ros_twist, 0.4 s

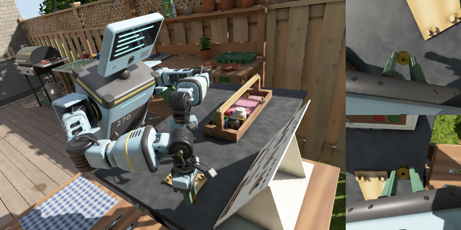R 658 -242 870, 0 0 -100, 27 -96 0, 28. L 491 -30 880, 0 0 -100, -68 -73 0, 28. Base. Camera 985 -596 1425, -61 64 -47, 77 61 -17

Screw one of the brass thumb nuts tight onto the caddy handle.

right_twist: {linear: {x: -0.040, y: 0.002, z: 0.075}, angular: {x: 0.01, y: 0.01, z: 0.50}}
right_gripper: {position: 0.022}
left_twist: {linear: {x: 0.001, y: 0.015, z: 0.101}, angular: {x: 0.00, y: 0.00, z: 0.56}}
left_gripper: {position: 0.022}
cmd_vel: {linear: {x: 0.000, y: 0.000}, angular: {z: 0.000}}
